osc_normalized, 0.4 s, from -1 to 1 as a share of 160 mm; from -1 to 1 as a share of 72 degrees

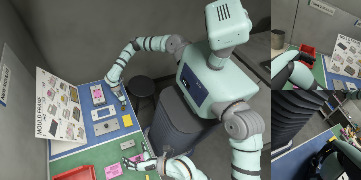R 382 -211 799, 0 0 -100, -23 97 -1, 10, tips 14 23 90, 15 54 91, 5 36 60. L 439 165 1028, 21 -87 -44, -94 -30 15, 81, tips 13 10 103, 18 -89 104, 3 -89 105. Base. Camera 512 307 1682, -23 -54 -81, -94 34 4

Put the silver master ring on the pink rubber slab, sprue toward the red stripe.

[0.037, -0.024, 0.144, 0.000, 0.001, -0.061, 1.00, -0.001, 0.014, -0.002, -0.001, -0.007, -0.002, -0.002, 0.000, -0.020, 0.000, 0.000, 0.000, 0.000, 0.000, 0.000, -1.00, 0.000, 0.000, 0.000, 0.000, 0.000, 0.000, 0.000, 0.000, 0.000, 0.000, 0.000, 0.000]
